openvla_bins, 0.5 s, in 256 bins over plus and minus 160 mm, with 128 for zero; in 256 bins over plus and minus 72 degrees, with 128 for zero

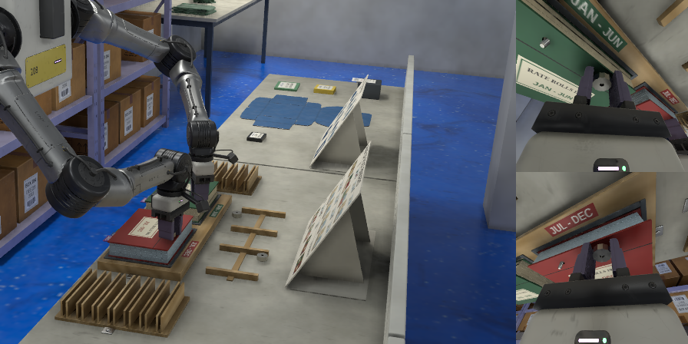R -217 147 1897, -6 94 33, -42 27 -87, 26. L -164 61 2149, -6 94 33, 33 33 -89, 28. Base. Camera 862, 6 -94 -33

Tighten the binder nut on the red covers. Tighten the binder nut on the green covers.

128 128 128 122 214 158 1 128 128 128 123 215 159 0 128 128 128
